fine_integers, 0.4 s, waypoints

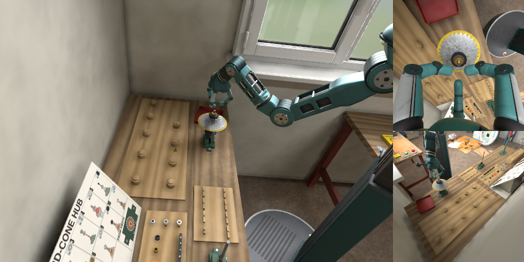R 590 104 243, 0 0 -100, -96 29 0, 26, tips 0 -21 137, 19 11 137, -19 11 137. Base. Camera 76 927 914, 44 -61 -66, -74 -66 11
59000,10372,24295,-18640,25246,-15,2647,0,-2124,13670,1868,1078,13659,-1887,1090,13655,0,0,0

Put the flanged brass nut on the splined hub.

59024,10330,24813,-19047,24939,-14,2659,0,-2116,13670,1891,1061,13652,-1912,1073,13648,-2,0,1
